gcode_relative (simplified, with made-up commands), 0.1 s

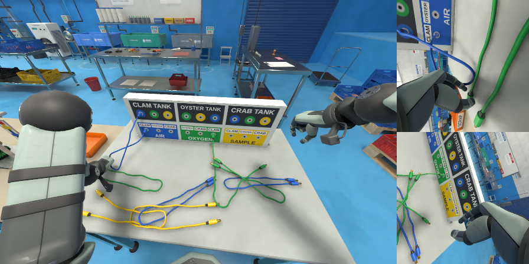R 479 -274 1076, 8 -19 -98, 91 42 -1, 10, tips 13 23 105, 13 56 105, 5 37 63, -8 34 55. L 436 486 823, 8 56 -82, -100 8 -4, 11, tips 13 -23 105, 13 -56 105, 6 -37 63, -9 -34 55. Base. Head 7 41. Camera 137 10 1369, 74 9 -66, 12 -99 0

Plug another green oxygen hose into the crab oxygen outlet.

T1 G91 G1 X0.0 Y0.0 Z0.0 A0.0 B0.0 C0.0 S9.8
T2 G91 G1 X-0.1 Y0.0 Z-2.7
